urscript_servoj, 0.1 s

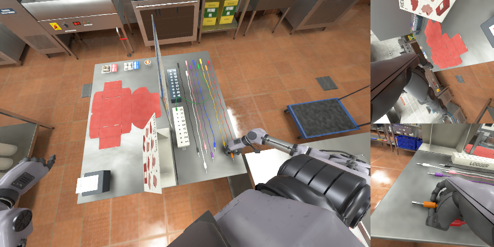R joints -45 48 107 89 -52 -56, 118 -345 -6, -36 22 -90, 63 78 -6, 9, tips 15 29 108, 22 63 109, 5 44 74, -11 40 66, -27 37 60. L joints 3 55 123 49 -59 -72, 546 431 353, 76 41 -49, -28 90 33, 71, tips 15 12 123, 26 -104 124, 5 -44 74, -11 -40 66, -27 -37 59. Torso joints 559. Base. Head -34 69. Camera 206 -32 843, 30 -20 -93, -57 -82 0
servoj([-0.7807, 0.8462, 1.8762, 1.5456, -0.9038, -0.9839]) # right
rq_move(231) # right
set_thumb([0.015, 0.029, 0.108]) # right
set_index([0.022, 0.063, 0.109]) # right
set_middle([0.005, 0.044, 0.074]) # right
set_ring([-0.011, 0.040, 0.066]) # right
set_little([-0.027, 0.037, 0.060]) # right
servoj([0.0584, 0.9634, 2.1529, 0.8492, -1.0265, -1.2645]) # left
rq_move(66) # left
set_thumb([0.015, 0.012, 0.123]) # left
set_index([0.026, -0.104, 0.124]) # left
set_middle([0.005, -0.044, 0.074]) # left
set_ring([-0.011, -0.040, 0.066]) # left
set_little([-0.027, -0.037, 0.059]) # left
set_torso([0.559])
set_base([0.000, 0.000, 0.0000])
set_head([-0.6007, 1.2010])

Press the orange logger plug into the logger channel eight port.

servoj([-0.7803, 0.8439, 1.8745, 1.5449, -0.9050, -0.9851]) # right
rq_move(232) # right
set_thumb([0.015, 0.030, 0.109]) # right
servoj([0.0580, 0.9653, 2.1527, 0.8502, -1.0253, -1.2640]) # left
rq_move(65) # left
set_ring([-0.011, -0.039, 0.066]) # left
set_base([0.000, 0.000, 0.0001])
